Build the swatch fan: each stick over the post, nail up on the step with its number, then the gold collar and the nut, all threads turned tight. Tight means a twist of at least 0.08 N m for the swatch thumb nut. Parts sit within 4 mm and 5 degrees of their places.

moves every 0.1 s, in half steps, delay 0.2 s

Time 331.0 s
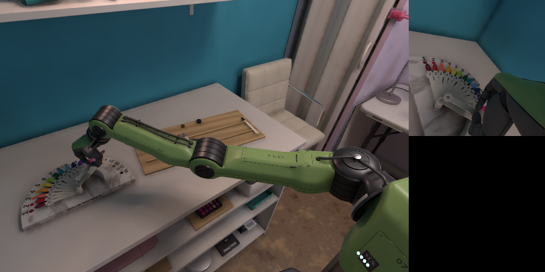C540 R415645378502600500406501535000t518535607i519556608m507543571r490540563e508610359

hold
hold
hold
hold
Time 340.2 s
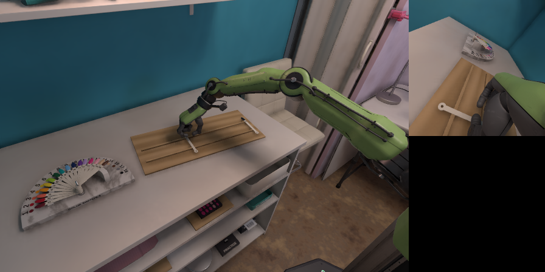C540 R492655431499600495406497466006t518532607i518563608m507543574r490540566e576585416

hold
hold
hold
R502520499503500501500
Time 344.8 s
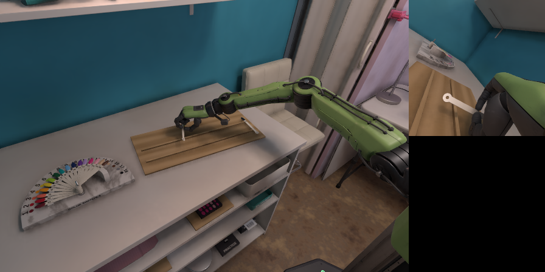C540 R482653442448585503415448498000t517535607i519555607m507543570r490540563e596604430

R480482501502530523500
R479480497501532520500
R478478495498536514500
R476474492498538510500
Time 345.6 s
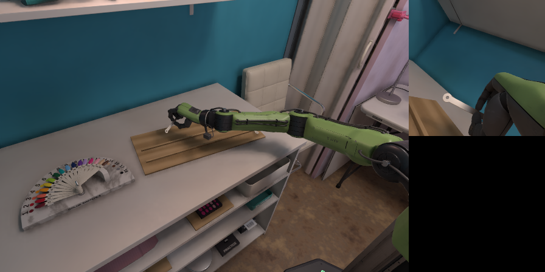C540 R473644441438572532437431536000t517535607i519555607m507543570r490540563e591635420

R491470467482526480500
R497474461480520476500
R501480455477516476500
R503488452476512474500
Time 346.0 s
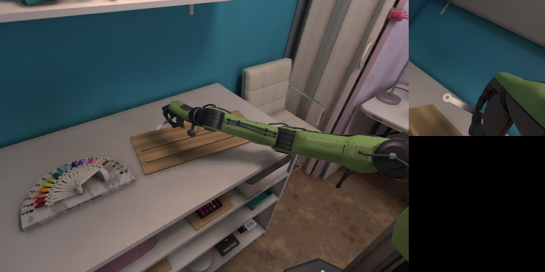C540 R470638435455583533439445556000t517535607i519555607m507543570r490540563e575638407

R506496444475508472500
R508502438474504470500
R509506431474500470500
R510512424474498470500
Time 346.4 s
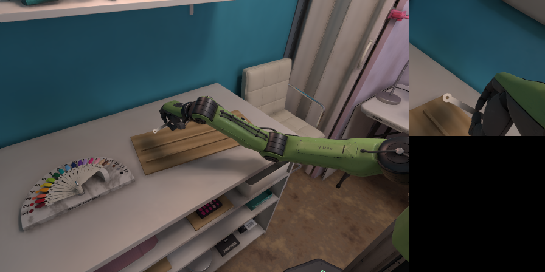C540 R472637423475595519435469569000t517535607i519555607m507543570r490540563e564635395

R513518416477496471500
R515522411477494471500
R517522405479494470500
R518520409480494472500
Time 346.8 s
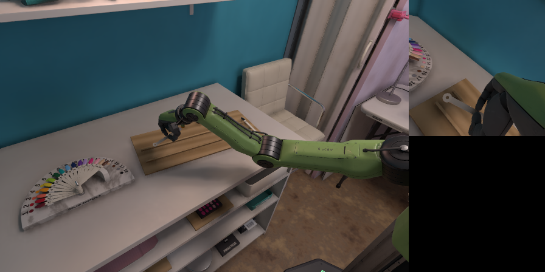C540 R475640406496600502429496571000t517535607i519555607m507543570r490540563e557632385

R512514441487496482500
hold
hold
hold
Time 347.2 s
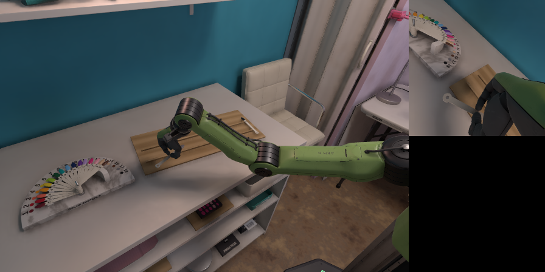C540 R479644390513599492428515568000t517535607i519555607m507543570r490540563e554631378

B501500500
B507500500
B519500500
R497502499 B533500500
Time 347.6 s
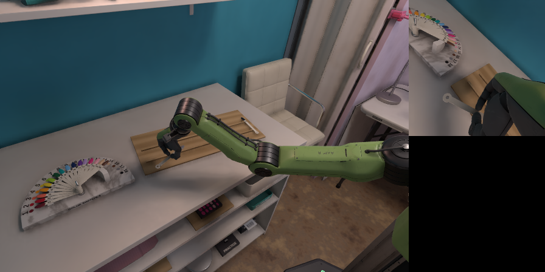C540 R479643390513599491428515568000t517535607i519555607m507543570r490540563e553631377

B545500501
R496504497 B554500501
B560500501
B564500501
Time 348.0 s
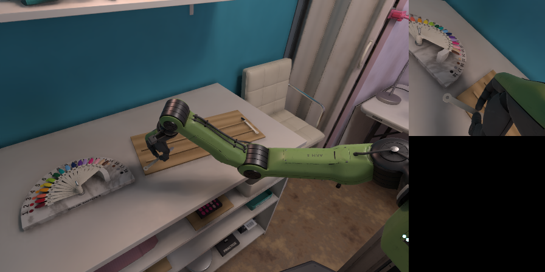C540 R464643385513599491428515568000t517535607i519555607m507543570r490540563e536631372

B564500501
B560500501
B554500501
B545500501
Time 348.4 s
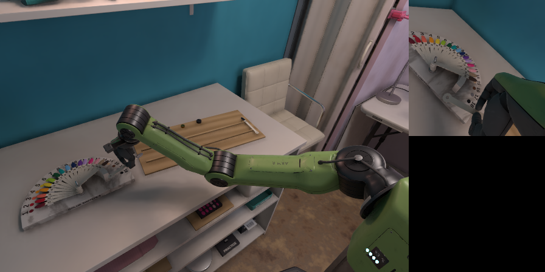C540 R439644376513599491428515567000t517535607i519555607m507543570r490540563e511631363

B533500500
B520500500
hold
hold
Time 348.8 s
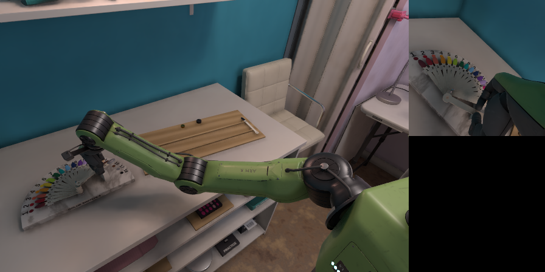C540 R422644371513599492428516567000t517535607i519555607m507543570r490540563e496631359

hold
hold
hold
R493508517500502500500
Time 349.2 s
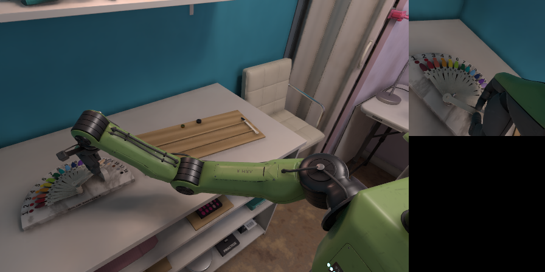C540 R422643371513599491428515567000t517535607i519555607m507543570r490540563e496631359

R489514532500504500500
R490514529
R494510512500502500500
R498504501
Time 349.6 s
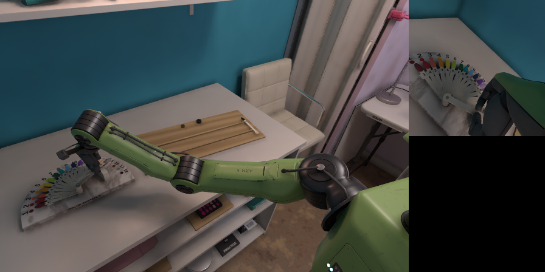C540 R420645375513599491429516569000t517535607i519555607m507543570r490540563e496629360

R500502500
hold
hold
R500502500
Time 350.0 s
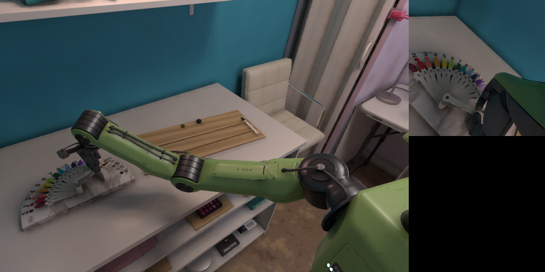C540 R419646376513599491429516569000t517535607i519555607m507543570r490540563e496629360

R497506499
R498508501
R498506501
R498506501
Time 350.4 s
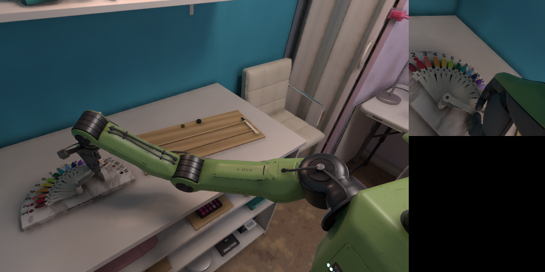C540 R419647376513599491429516569000t517535607i519555607m507543570r490540563e496630360

R500506500
R502506499
R502506499
R500504500500500500500
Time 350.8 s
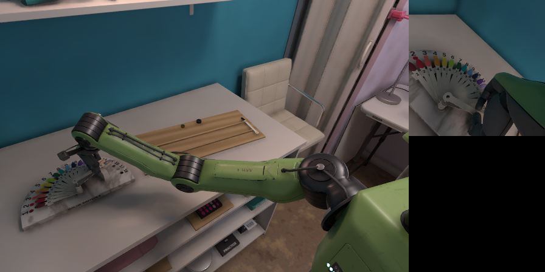C540 R419649376513599491429515569000t517535606i519555607m507543570r490540563e496630360

hold
hold
hold
R502500499
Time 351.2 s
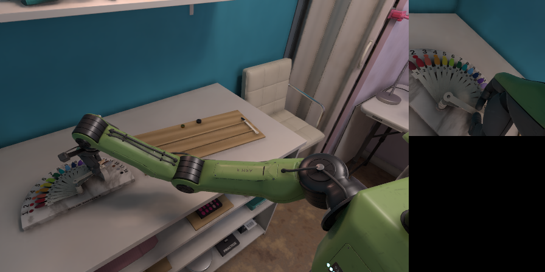C540 R419649376513599492429515569000t517535606i519555607m507543570r490540563e496630360

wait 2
R503502501
R503502501500502500500
R503502501
R500502500
R500504500i500499500
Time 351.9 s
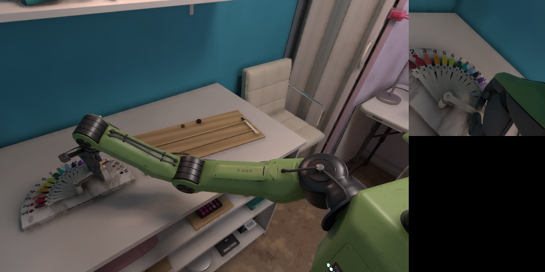C540 R419650376513599491430515570000t517535606i519554607m507543570r490540563e497631360

hold
hold
Rt500502499
hold
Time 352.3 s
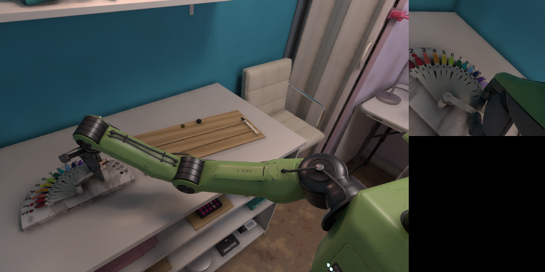C540 R419651376513599492430515570000t517535606i519554608m507543570r490540563e497631360

hold
R499506498503502507500
R501510497506504513500
R502508499505502511500
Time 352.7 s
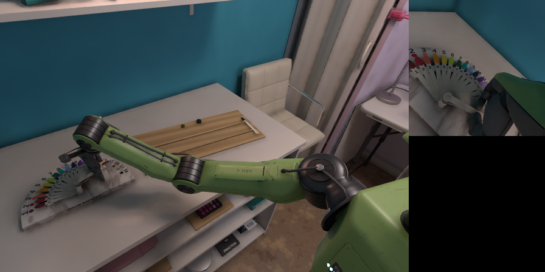C540 R419650376513599492430515570000t517535606i519554608m507543570r490540563e497632360

hold
hold
hold
Rt500501500
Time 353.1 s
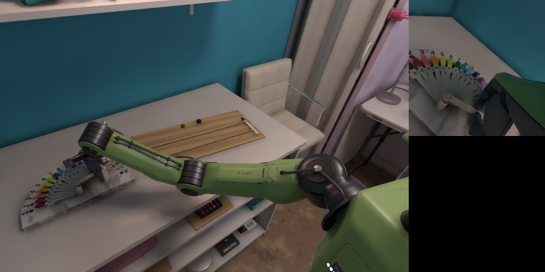C540 R419652376507600495430508571000t517535606i519554608m507543570r490540563e499636361

Rt501500500i500499500
Rt500498500i500502500
Rt500497501i500503500
Rt500496500i500505500
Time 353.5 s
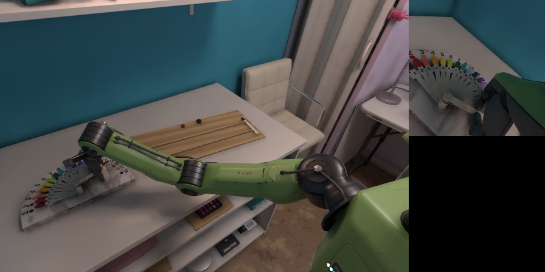C540 R419652376507600495430509571000t518534607i519555608m507543570r490540563e499636361

Rt500498500i499506500m500500502r500500501
Rm500500503r500500502
hold
Rm499500502r500500502
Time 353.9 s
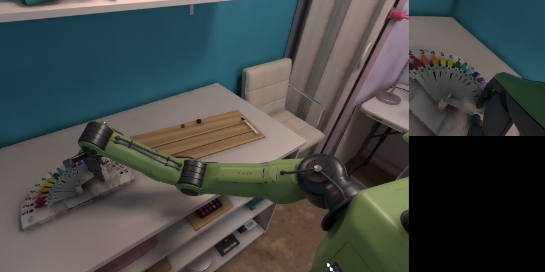C540 R419652376507600495430509571006t518531607i518560608m507543571r490540563e499636361

hold
R500498500
R500494500
R500486500
R500478500
R497474521505498506500
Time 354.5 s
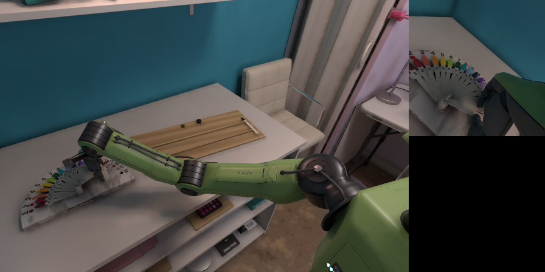C540 R419651376507600494430509571006t517531607i518562608m506543574r490540566e499635361

R493474559515498517500
R492474586523500524500
R494474594526500527500
R495476587528498526500
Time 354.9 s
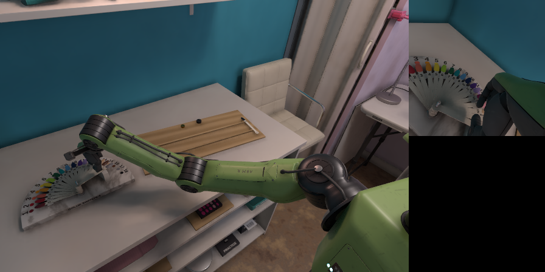C540 R417646384499600501429498571006t517531607i518562608m506543574r490540566e501635367

R499480580528498526500
R502486574527496525500
R504490569529494524500
R506498564528492526500
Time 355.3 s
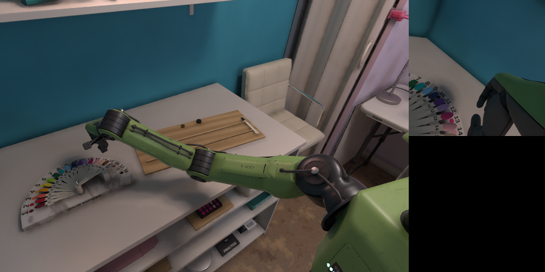C540 R416641403479596521432470567006t517531607i518562608m506543574r490540566e510637379

R507504556526490525500
R511512550525484524500
R512516543524478522500
R514522538519474517500
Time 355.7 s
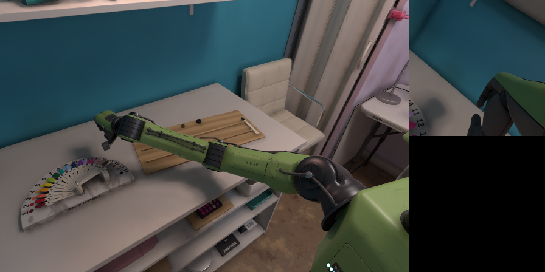C540 R416640417461584537436446554006t517531607i518562608m506543574r490540566e523638393

R515526531515470513500
R517530525510466506500
R518530520506462499500
R519528517501462493500
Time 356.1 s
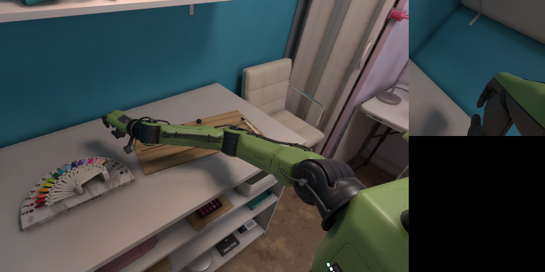C540 R418645425444573538434432533006t517531607i518562608m506543574r490540566e537629406

R519526515498464487500
R517520512498466481500
R518516509496468478500
R517510507495470476500
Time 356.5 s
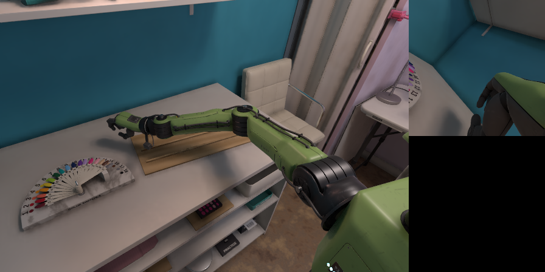C540 R422651428440576523424436513006t517531607i518562608m506543574r490540566e541612412

R517508507496474473500
R517506503497476470500
R520504499497476470500
R521502499496478469500
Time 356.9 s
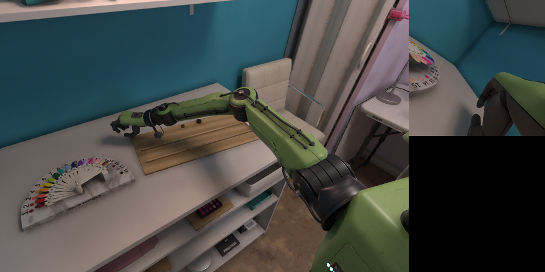C540 R426654429452587510413452497006t517531607i518562608m506543574r490540566e535598410

R525502497496480469500
R526502494496480469500
R530502494497480466500
R533500491497482466500
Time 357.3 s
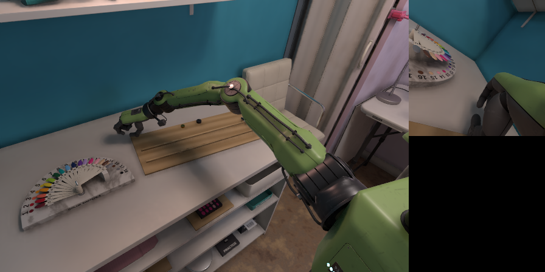C540 R431655429471596501406472483006t517531607i518562608m506543574r490540566e528591405

R534498488497482466500
R528498489496488473500
R514498493498494486500
hold
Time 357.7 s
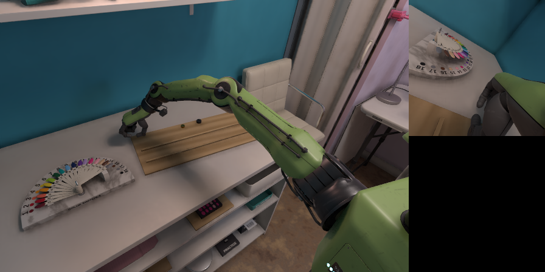C540 R439655427495600497405495470006t517531607i518562608m506543574r490540566e521589400

hold
hold
B498500500
B492500500
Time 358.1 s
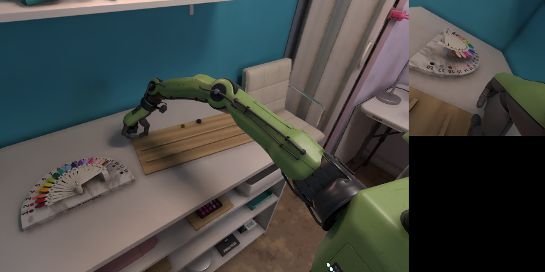C540 R440655426499600496405498469006t517531607i518562608m506543574r490540566e521589400

B484500500
B475500500
B467500500
B459500499
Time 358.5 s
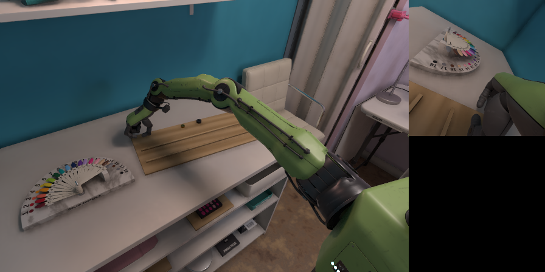C540 R446655428499600496405498469006t517531607i518562608m506543574r490540566e527589402

B453500499
B446500499
B441500500
B436500500
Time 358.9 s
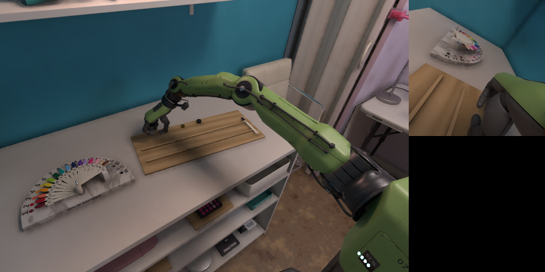C540 R465655434499600496405498469006t517531607i518562608m506543574r490540566e545589408

B433500500
B430500499
B428500499
B427500499
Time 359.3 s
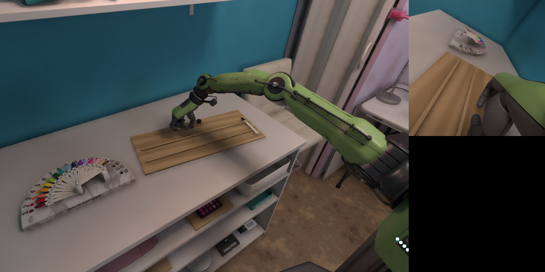C540 R492655443499600496405498470006t517531607i518562608m506543574r490540566e572589417

B428500500
B430500500
B432500500
B436500499
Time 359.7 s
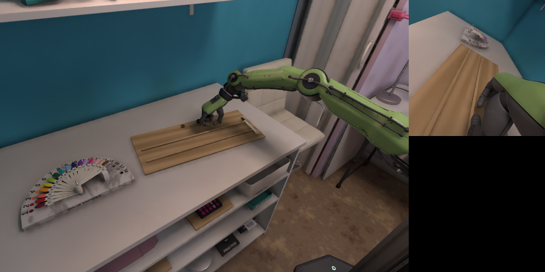C540 R521655453499600496405498470006t517531607i518562608m506543574r490540566e602589427

B440500499
B446500499
B451500500
B459500500
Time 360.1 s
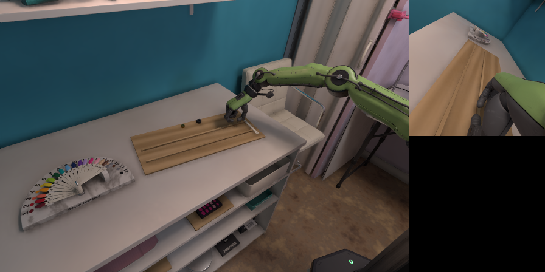C540 R544655460499600496405498470006t517531607i518562608m506543574r490540566e621589433

B466500500
B474500500
B482500500
B491500500
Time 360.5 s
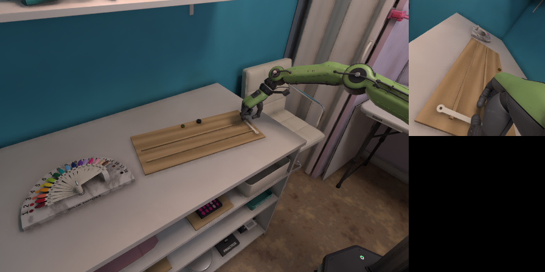C540 R561655466499600496405498470006t517531607i518562608m506543574r490540566e641589439

hold
hold
hold
hold
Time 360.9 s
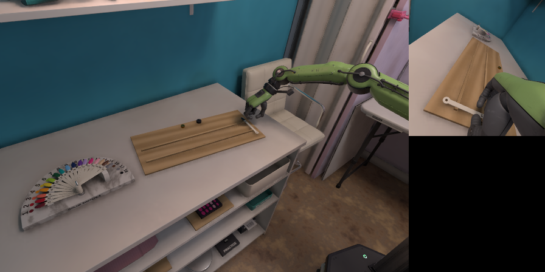C540 R563655467499600496405498470006t517531607i518562608m506543574r490540566e643589440

hold
hold
hold
R503500501
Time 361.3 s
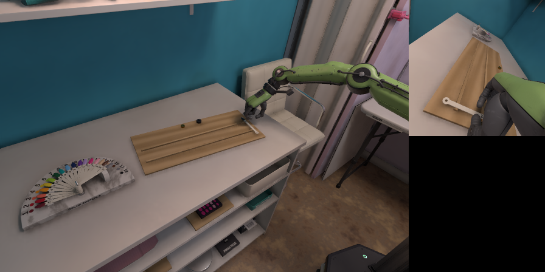C540 R563655467499600496405498470006t517531607i518562608m506543574r490540566e643589440

R505500502
R505500502
hold
hold
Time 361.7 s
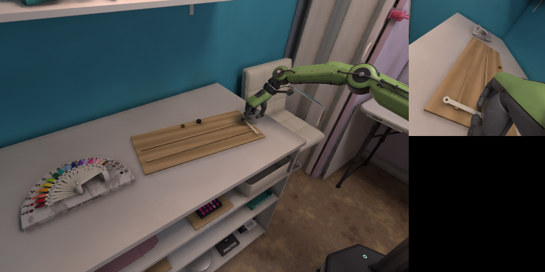C540 R563655467499600496405498470006t517531607i518562608m506543574r490540566e643589440

hold
B503500500
B509500501
B514500502
B510500502
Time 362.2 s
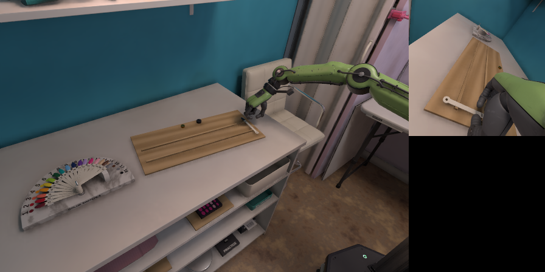C540 R562655467499600495405498470006t517531607i518562608m506543574r490540566e642589440

hold
hold
hold
hold
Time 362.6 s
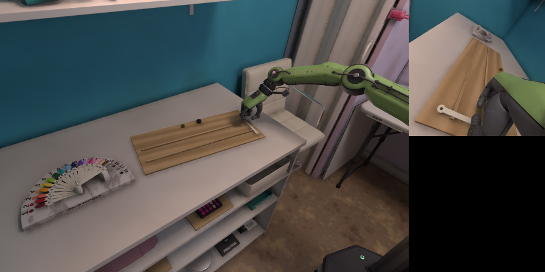C540 R559655465499600496405498469006t517531607i518562608m506543574r490540566e639589439

hold
hold
hold
R500520500503502501500
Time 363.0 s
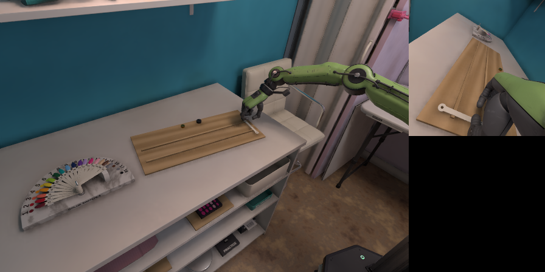C540 R559655465499600496405498469006t517531607i518562608m506543574r490540566e639589439

R499538498505504502500
R500538500505504502500
R500526500
R502518499503504501500
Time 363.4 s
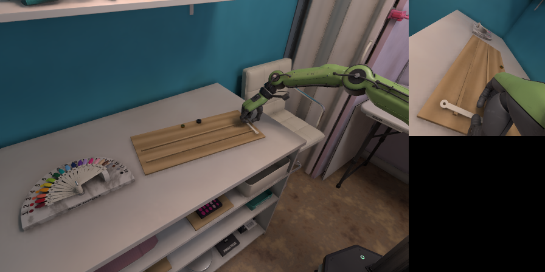C540 R559661465498600498404498471006t517531607i518562608m506543574r490540566e640590439

R500512500
hold
hold
hold
